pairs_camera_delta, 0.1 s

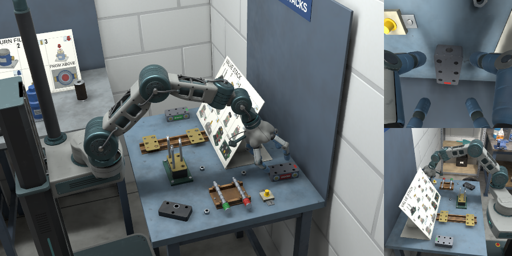R 286 102 1637, 49 73 49, 46 -69 57, 95, tips 0 -57 158, 57 0 157, 0 57 158, -57 0 158. Base. Camera 1080, -5 -84 -54

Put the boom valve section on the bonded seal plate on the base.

position x=+15 y=+8 z=+7 rotation rx=+0.6 ry=-2.5 rz=+4.7 grip=+1 thumb thumb_x=+0 thumb_y=+0 thumb_z=+0 index index_x=+0 index_y=+0 index_z=+0 middle middle_x=+0 middle_y=+0 middle_z=+0 ring ring_x=+0 ring_y=+0 ring_z=+0 | base forward=+0 left=+0 turn_left=+0.0
